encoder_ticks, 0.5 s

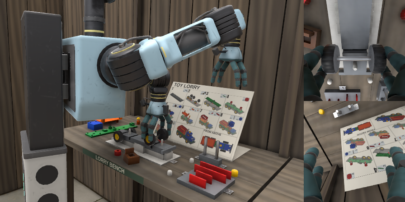R joints 117 14 -105 57 -64 97 132, 562 -95 306, 0 0 -100, 0 100 0, 112, tips 19 -66 131, 19 66 131, -19 66 131, -19 -66 131. L joints 73 22 -86 122 -105 96 117, 306 7 90, 0 0 -100, 95 30 0, 91, tips 19 52 131, 19 -55 131, -19 -54 132, -19 53 132. Torso joints 653. Base. Camera -180 -782 389, 49 85 -18, 87 -49 4
3374,2203,853,2695,1319,3156,3545,112,19,-66,131,19,66,131,-19,66,131,-19,-66,131,2882,2295,1065,3441,854,3140,3377,91,19,52,131,19,-55,131,-19,-54,132,-19,53,132,653,0,0,2048

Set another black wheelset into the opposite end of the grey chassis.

3374,2203,853,2695,1319,3156,3545,112,19,-66,131,19,66,131,-19,66,131,-19,-66,131,2869,2299,1047,3431,832,3124,3363,76,19,42,132,19,-37,132,-19,-37,133,-19,38,133,653,0,0,2048
